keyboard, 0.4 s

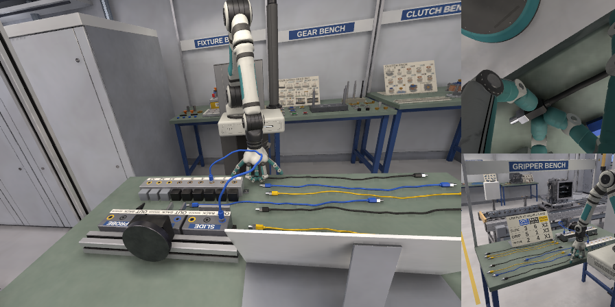R 61 470 763, 0 100 0, -10 0 -100, 13, tips 0 -15 132, 103 -33 137, 8 12 132, -7 12 132, -103 -33 137. Base. Camera 473, -4 41 91, 99 11 0

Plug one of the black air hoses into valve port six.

> r20 s1 l1 x13 thumb 0 1 0 index -1 0 1 ring -1 0 0 little 1 0 1
